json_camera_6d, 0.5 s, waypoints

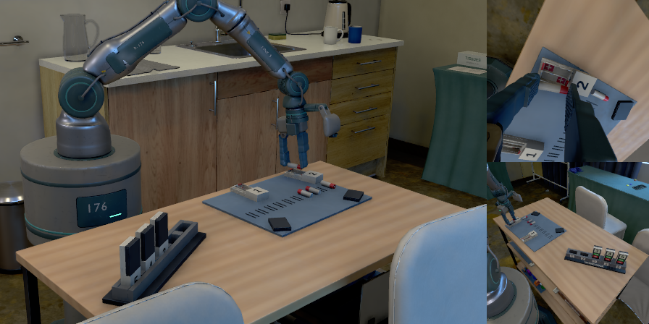R 180 5 1996, 13 96 23, 84 2 -54, 48. Base. Camera 697, 2 -95 -32
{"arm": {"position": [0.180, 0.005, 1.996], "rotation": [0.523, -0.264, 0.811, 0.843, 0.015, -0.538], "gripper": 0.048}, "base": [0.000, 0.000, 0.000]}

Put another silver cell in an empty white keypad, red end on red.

{"arm": {"position": [0.180, 0.006, 2.000], "rotation": [0.587, -0.245, 0.772, 0.801, 0.038, -0.597], "gripper": 0.045}, "base": [0.000, 0.000, 0.000]}
